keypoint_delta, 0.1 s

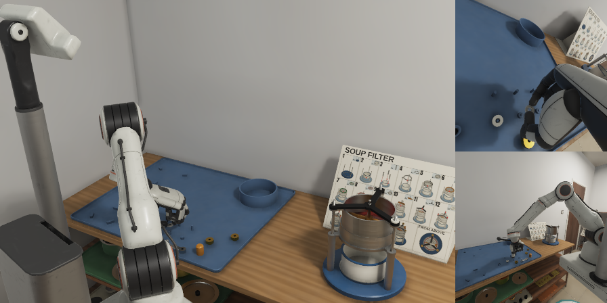R -240 996 1518, 1 100 1, 95 -1 31, 5, tips 24 46 155, 26 81 156, 9 63 90, -14 58 81, -31 59 73. Base. Camera 1036, -2 42 91, 100 4 0

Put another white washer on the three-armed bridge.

R540473489505500503495500501t501506498i501497498m500501499r500501499l501500500 B500500500
